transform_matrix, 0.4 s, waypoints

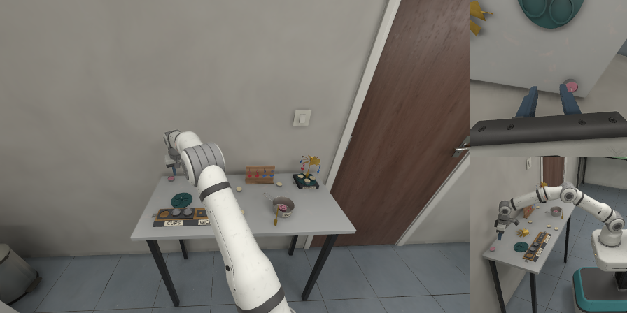R 806 77 75, 26 0 -97, 4 100 1, 37. Camera 6 114 625, 78 -34 -52, -40 -92 0
matrix: -0.965 0.042 0.259 0.806 0.043 0.999 -0.002 0.077 -0.259 0.009 -0.966 0.075; gripper: 0.037

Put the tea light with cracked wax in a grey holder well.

matrix: -0.954 0.003 0.298 0.852 0.003 1.000 0.001 0.123 -0.298 0.002 -0.954 0.054
